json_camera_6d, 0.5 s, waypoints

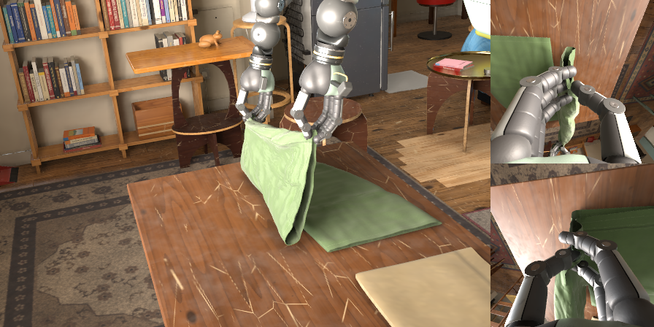R 14 -118 1637, -16 93 34, 95 5 32, 0, tips 0 2 140, 23 -8 140, 0 17 149, -23 -6 141. L 134 -63 1222, -17 92 35, -94 -4 -33, 0, tips 0 6 143, 23 -4 145, 0 -11 147, -23 -6 145. Base. Camera 1509, -8 -91 -41
{"right": {"position": [0.014, -0.118, 1.637], "rotation": [-0.281, -0.374, 0.884, 0.945, 0.049, 0.322], "gripper": 0.000, "thumb": [0.000, 0.002, 0.140], "index": [0.023, -0.008, 0.140], "middle": [0.000, 0.017, 0.149], "ring": [-0.023, -0.006, 0.141]}, "left": {"position": [0.134, -0.063, 1.222], "rotation": [0.293, 0.386, -0.875, -0.942, -0.041, -0.333], "gripper": 0.000, "thumb": [0.000, 0.006, 0.143], "index": [0.023, -0.004, 0.145], "middle": [0.000, -0.011, 0.147], "ring": [-0.023, -0.006, 0.145]}, "base": [0.000, 0.000, 0.000]}

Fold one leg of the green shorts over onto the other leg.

{"right": {"position": [0.053, -0.099, 1.658], "rotation": [-0.283, -0.380, 0.881, 0.912, 0.178, 0.369], "gripper": 0.000, "thumb": [0.000, 0.020, 0.128], "index": [0.023, -0.007, 0.140], "middle": [0.000, -0.010, 0.138], "ring": [-0.023, -0.009, 0.140]}, "left": {"position": [0.202, -0.025, 1.256], "rotation": [0.306, 0.436, -0.847, -0.907, -0.136, -0.398], "gripper": 0.000, "thumb": [0.000, 0.002, 0.142], "index": [0.023, -0.005, 0.145], "middle": [0.000, -0.004, 0.144], "ring": [-0.023, -0.004, 0.144]}, "base": [0.000, 0.000, 0.000]}
